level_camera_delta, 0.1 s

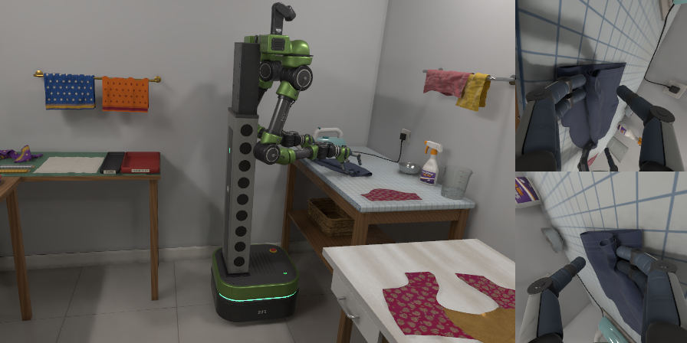R 569 581 2066, 71 66 25, -67 74 -1, 45, tips 0 -31 146, 12 30 147, -12 31 147. L 405 582 2302, 71 66 24, 58 -75 33, 44, tips 0 31 146, 12 -30 147, -12 -30 147. Base. Camera 1478, 2 30 96, 100 -6 0

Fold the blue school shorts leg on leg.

R498497498500500500509t500495500i500505500m500504500 L498496499500500500509t500504500i500496500m500496500 B500500500
